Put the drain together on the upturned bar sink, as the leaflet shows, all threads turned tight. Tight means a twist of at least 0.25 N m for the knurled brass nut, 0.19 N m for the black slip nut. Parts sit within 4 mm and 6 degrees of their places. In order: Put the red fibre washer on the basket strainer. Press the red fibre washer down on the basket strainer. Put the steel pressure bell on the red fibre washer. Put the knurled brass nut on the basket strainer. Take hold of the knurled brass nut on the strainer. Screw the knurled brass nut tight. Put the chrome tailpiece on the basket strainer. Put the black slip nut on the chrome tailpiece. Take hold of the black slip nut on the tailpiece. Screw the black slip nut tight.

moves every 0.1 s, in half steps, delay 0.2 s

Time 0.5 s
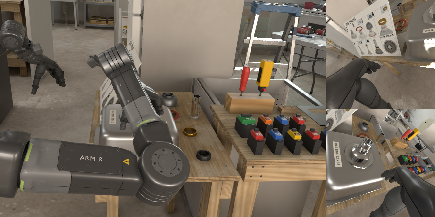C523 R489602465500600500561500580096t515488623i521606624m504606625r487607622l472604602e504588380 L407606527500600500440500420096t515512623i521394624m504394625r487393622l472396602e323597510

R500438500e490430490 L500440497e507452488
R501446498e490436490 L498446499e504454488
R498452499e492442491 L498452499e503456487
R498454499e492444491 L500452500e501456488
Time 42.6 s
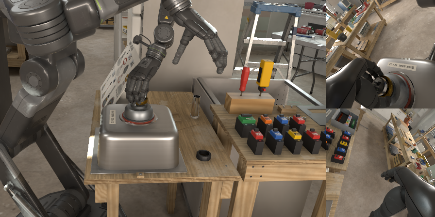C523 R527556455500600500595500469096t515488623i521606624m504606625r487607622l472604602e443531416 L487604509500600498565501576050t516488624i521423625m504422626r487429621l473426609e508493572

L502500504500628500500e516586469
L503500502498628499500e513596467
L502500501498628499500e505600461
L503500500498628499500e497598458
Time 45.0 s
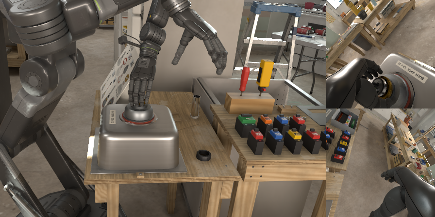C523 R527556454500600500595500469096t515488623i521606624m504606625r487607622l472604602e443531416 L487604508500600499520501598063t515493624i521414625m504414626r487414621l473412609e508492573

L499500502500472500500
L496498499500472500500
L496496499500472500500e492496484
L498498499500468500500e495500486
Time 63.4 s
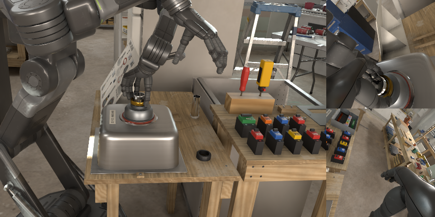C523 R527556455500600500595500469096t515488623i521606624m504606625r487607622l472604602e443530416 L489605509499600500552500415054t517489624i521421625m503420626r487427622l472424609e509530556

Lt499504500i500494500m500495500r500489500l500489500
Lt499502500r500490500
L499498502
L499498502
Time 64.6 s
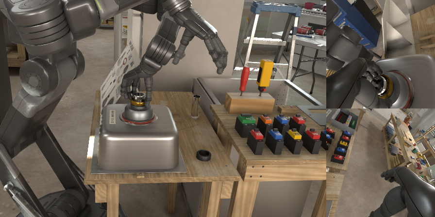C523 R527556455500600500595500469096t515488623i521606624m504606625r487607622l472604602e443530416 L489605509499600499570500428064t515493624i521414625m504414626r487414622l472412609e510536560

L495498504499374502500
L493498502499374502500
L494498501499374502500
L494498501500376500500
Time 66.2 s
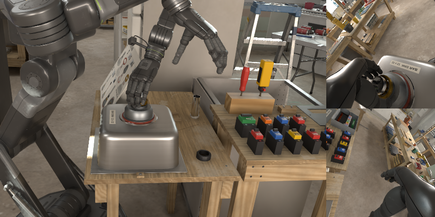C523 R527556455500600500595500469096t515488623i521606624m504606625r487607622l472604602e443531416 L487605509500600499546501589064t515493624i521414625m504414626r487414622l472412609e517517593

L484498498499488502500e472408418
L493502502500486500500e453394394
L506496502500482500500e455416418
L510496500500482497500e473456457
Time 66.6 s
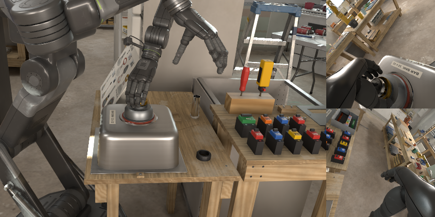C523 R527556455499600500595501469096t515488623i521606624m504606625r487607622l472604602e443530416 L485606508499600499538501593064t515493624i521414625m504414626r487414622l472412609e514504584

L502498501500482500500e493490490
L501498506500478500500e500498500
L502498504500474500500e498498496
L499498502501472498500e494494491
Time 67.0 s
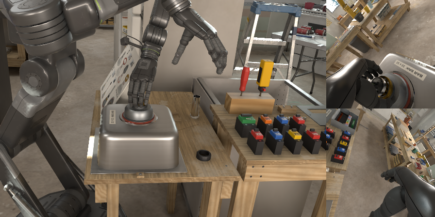C523 R527556455500600500595500469096t515488623i521606624m504606625r487607622l472604602e443530416 L487605508500600499526501597064t515493624i521414625m504414626r487414622l472412609e508493573

L497498500501472498500
L497498500500470500500
L499498502500470500500e494496485
L499500502500470500500
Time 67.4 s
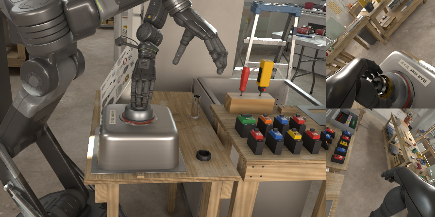C523 R527556455500600500595501469096t515488623i521606624m504606625r487607622l472604602e443531416 L487605508500600500508500600064t515493624i521414625m504414626r487414622l472412609e508492571

L499498502500472500500
L498498499499452502500e496508482
L500496497499418502500e509532489
L498500499500388500500e528572493
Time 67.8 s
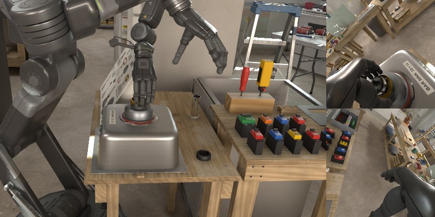C523 R527556455500600500595500469096t515488623i521606624m504606625r487607622l472604602e443530416 L487605508500600500488500599064t515493624i521414625m504414626r487414622l472412609e506491568

L500500503501376498500e536614495
L502500504503374500500e535650494
L505500504502374501500e523674493
L504498505502384501500t500495500i500505500m500505499r500505500l500504500e501644476
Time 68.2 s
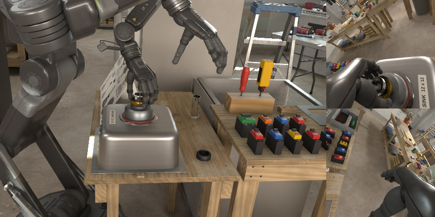C523 R527556455500600500595500469096t515488623i521606624m504606625r487607622l472604602e443530416 L487605507500600499425501567064t515493624i521414625m504414626r487414622l472412609e510503567

L502500504500400500500t500490500l500509500
L500498500501446498500t500495500i500505500m500505500r500505500l500503499
L498500499498506499500t500501500i500505500m500505500r500505500l500503499
L499498502498564499500t500501500i500501500m499500500r500505500l500503500
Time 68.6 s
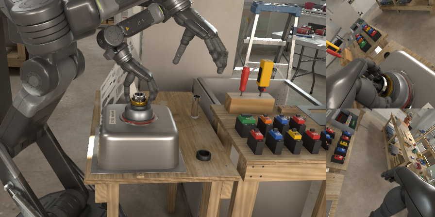C523 R527556455500600500595500469096t515488623i521606624m504606625r487607622l472604602e443530416 L488605508499600500400499501054t515488625i521419625m504418625r487418622l472419610e512529564

L498498503497602500500t500494500i500502500m500501500e526480581
L495498504500618500500t501488499i500505500m500502500e530494609
L495498504498626499500t501485498i500507499m501504499
L496498505498624499500t499487498i500507499
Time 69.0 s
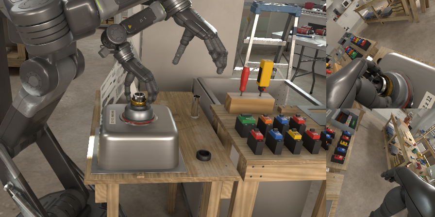C523 R527556455500600500595500469096t515488623i521606624m504606625r487607622l472604602e443530416 L488606507500600500409499542053t515488625i521420625m504419625r487423622l472422609e514527569

L496498505497624500500t499486498i500509499m500507499r500503500l500502500e506426578
L498498503497618500500t498487498m500507499
L498496503497612500500e482384484
L498498503499604502500t499486498
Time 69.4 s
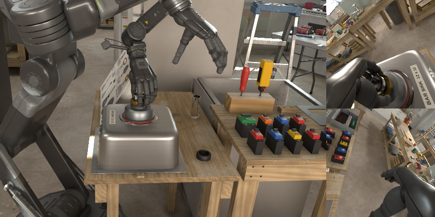C523 R527556455500600500595500469096t515488623i521606624m504606625r487607622l472604602e443530416 L487606508500600500469500595050t516485624i521421625m504419625r487425622l472423609e517521588

L500496503500596500500
L502496501497588500500e456422409
L500496500497586500500e469464429
L500496503499600502500e486500446
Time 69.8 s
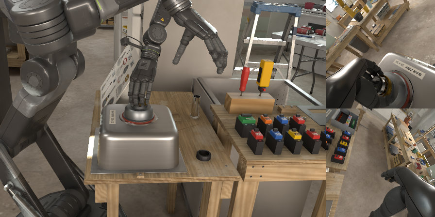C523 R527556455500600500595500469096t515488623i521606624m504606625r487607622l472604602e443530416 L487606509500600500535500594050t515486624i522422625m504420625r487426622l472424609e512499580

L500496503500614500500e500532460
L500498503500624500500e511560469
L500498503500626500500e515580474
L502498501501624498500e512590471
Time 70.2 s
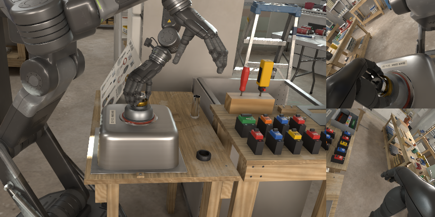C523 R527556455500600500595500469096t515488623i521606624m504606625r487607622l472604602e443530416 L487606509499600498587501550050t516487624i522423625m504421625r487426622l472424609e509497568

L502498501501624498500e505598464
L501498498498624499500e497596458
Re502504501 L501498498498624499500t499487498i499505499m501503499e488592456
L500498497500608500500t499495500i500502500m500501500e485580461
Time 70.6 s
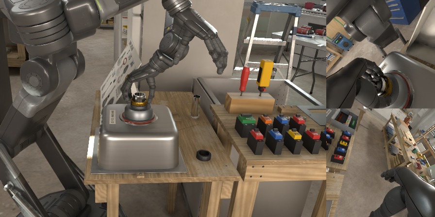C523 R527556455500600500595500469096t515488623i521606624m504606625r487607622l472604602e443530416 L488606510499600500595501469050t516487624i522423625m504421625r487426622l472424609e511512563

L500498497500588500500t500501500i500499500m500499500e487566475
L497498498500554500500t500501500i500499500m500499500r500498500l500498500
L496498499498524499500t500502500i500498500m500498500r500497500l500497500
Lt499502500i500498500m500498500r500497500l500497500
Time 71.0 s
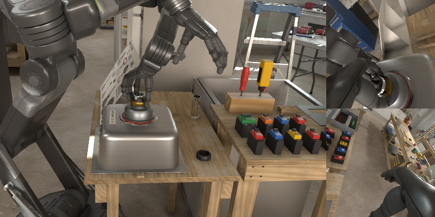C523 R527556455500600500595500469096t515488623i521606624m504606625r487607622l472604602e443531416 L489606509498600500555501417053t516488624i522421625m504420625r487426622l472424609e509527556

Lt499505500i500494500m500495500r500494500l500494500
Lt499504500i500494500r500490500l500491500
Lt499502500l500492500
hold
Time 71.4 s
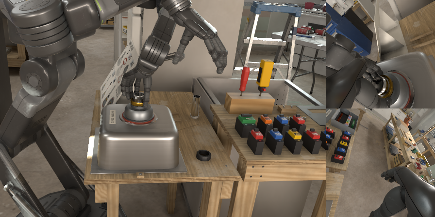C523 R527556455500600500595500469096t515488623i521606624m504606625r487607622l472604602e443531416 L489606509499600500550500414061t516492624i521417625m504416625r487421622l472418610e508529555

L499498504t500499500m500499500
Lt500499500
Ll500499500
hold
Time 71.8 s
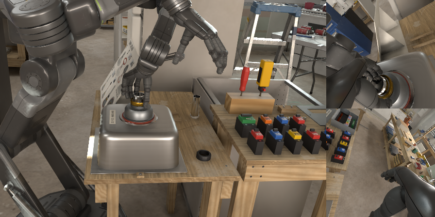C523 R527556455500600500595500469096t515488623i521606624m504606625r487607622l472604602e443531416 L489606509499600500551500414064t515493624i522414625m504414625r487414622l472411609e508529555

L499500502l501500500
hold
L499498502500488500500e505522514
L498498503500462500500e512544534
L498498506500428500500
L498498506500400500500e525546579
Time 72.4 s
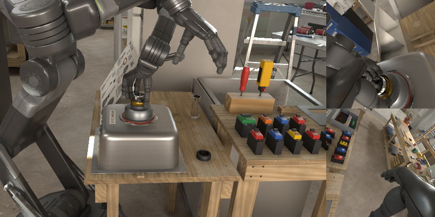C523 R527556455500600500595500469096t515488623i521606624m504606625r487607622l472604602e443531416 L489606509499600500552500415063t515492624i522414625m504414625r487414622l473411609e509530556

L496498505500384500500
L495500504500374500500
L495498504500374500500
L493498502499374502500
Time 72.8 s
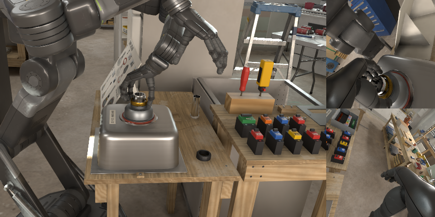C523 R527556455500600500595501469096t515488623i521606624m504606625r487607622l472604602e443531416 L488606510499600500591500458063t515492624i522414625m504414625r487414622l473411609e513539569

L494496501499376502500
L496496499500380500500e508468589
L496496499498394499500e508434559
L496496499497430500500e506432525
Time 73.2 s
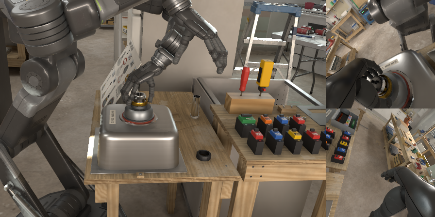C523 R527556455500600500595500469096t515488623i521606624m504606625r487607622l472604602e443531416 L488606510500600500592500539063t515492624i522414625m504414625r487414622l473411609e516539590

L497498500497462500500
L497498500500478500500e501470498
L497498500500484500500e500472493
L498498503500484500500
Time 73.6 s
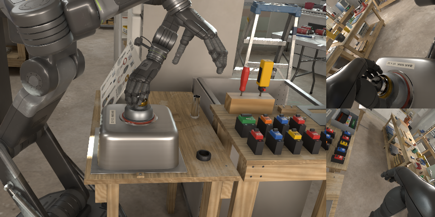C523 R527556455500600500595500469096t515488623i521606624m504606625r487607622l472604602e443531416 L487606509500600499560501580063t515492624i522414625m504414625r487414622l473411609e517528598

L498500503500484500500e501464488
L498498503500484500500
L497498500500484500500e497454478
Re500492500 L498496499500484500500
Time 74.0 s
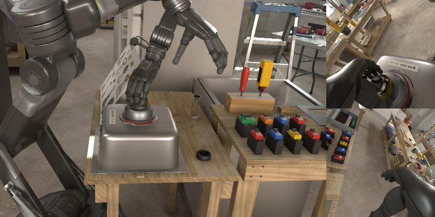C523 R527556455500600500595500469096t515488623i521606624m504606625r487607622l472604602e443531416 L487606509500600499550501586063t515492624i522414625m504414625r487414622l473411609e517523596

L490498497499486502500e491436453
L478498496499488504500e476398413
L492502501502484501500e449364373
L509498504500480497500e446388393
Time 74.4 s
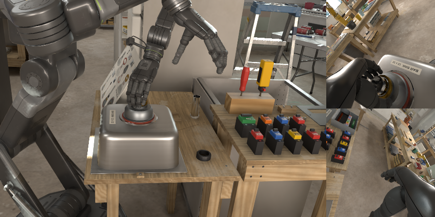C523 R527555455500600500595500469096t515488623i521606624m504606625r487607622l472604602e443530416 L487606508499600499541501591063t515492624i522414625m504414625r487414622l473411609e517513591

L515496504499480494500e467444447
L505498504500480497500e493488492
L502498504500478500500e502502504
L500498503500476500500e500502500
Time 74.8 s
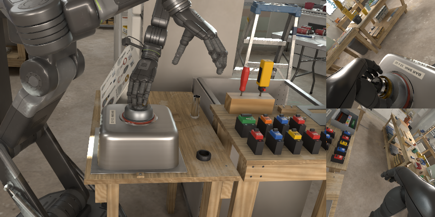C523 R527556454500600500595500469096t515488623i521606624m504606625r487607622l472604602e443530416 L487606508500600499530501595064t515493624i522414625m504414625r487414622l473411609e509493573

L499498502500474500500
L497498500500474500500e494494488
L497498500500474500500
L497498500500476500500e496496489
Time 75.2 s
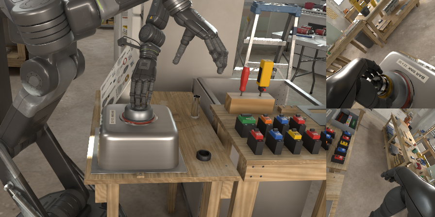C523 R527556455499600500595501469096t515488623i521606624m504606625r487607622l472604602e443531416 L487606509500600499516501599064t515493624i522414625m504414625r487414622l473411609e508493572

L499498502500474500500
L499498502500474500500
L499498502500474500500e496498489
L498498499500456500500e502510491
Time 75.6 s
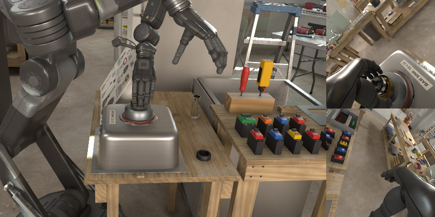C523 R527556455500600500595500469096t515488623i521606624m504606625r487607622l472604602e443530416 L487606508500600499498501600064t515493624i522414625m504414625r487414622l473411609e507492570

L500498497499420502500e512536491
L501498498500388500500e524572491
L500500503502376501500e535614497
L502500504503374500500e535654497
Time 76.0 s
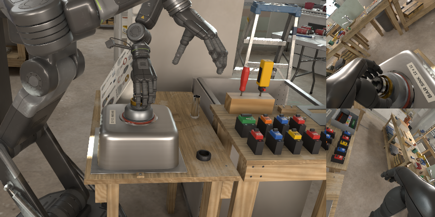C523 R527556455500600500595500469096t515488623i521606624m504606625r487607622l472604602e443530416 L487606507500600499468501595064t515493624i522414625m504414625r487414622l473411609e507494568

L505500504502374501500e520678493
L504500505502384501500t500494500i500505500m500505500r500505500l500503500e500650477
L502502504500402500500t500490500l500509500
L499498502t500495500i500505500m500505500r500505500l499509500
